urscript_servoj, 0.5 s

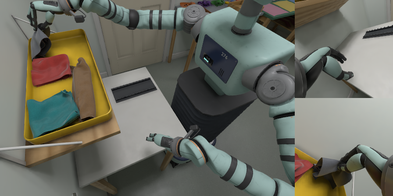R joints 76 51 -24 84 46 -77 67, 721 -274 432, 64 0 -76, 75 -17 64, 0, tips 12 30 105, 18 41 105, 5 42 105. L joints 36 70 -40 125 78 -46 40, 435 153 112, -4 -35 -94, -81 56 -17, 40, tips 13 -13 104, 18 -65 105, 3 -66 105. Torso joints 226. Base. Camera 583 335 709, -26 -53 -80, -91 41 3
servoj([1.3210, 0.8831, -0.4266, 1.4615, 0.8113, -1.3453, 1.1722]) # right
rq_move(255) # right
set_thumb([0.012, 0.030, 0.105]) # right
set_index([0.018, 0.041, 0.105]) # right
set_middle([0.005, 0.042, 0.105]) # right
servoj([0.6312, 1.2218, -0.6967, 2.1853, 1.3570, -0.8023, 0.6985]) # left
rq_move(128) # left
set_thumb([0.013, -0.013, 0.104]) # left
set_index([0.018, -0.065, 0.105]) # left
set_middle([0.003, -0.066, 0.105]) # left
set_torso([0.226])
set_base([0.000, 0.000, 0.0000])

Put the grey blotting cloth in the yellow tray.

servoj([1.2265, 0.9287, -0.3879, 1.6337, 0.8382, -1.4349, 1.2551]) # right
set_thumb([0.015, 0.054, 0.094]) # right
set_index([0.016, 0.027, 0.098]) # right
set_middle([0.004, 0.034, 0.101]) # right
rq_move(127) # left
set_base([0.000, 0.000, -0.0001])
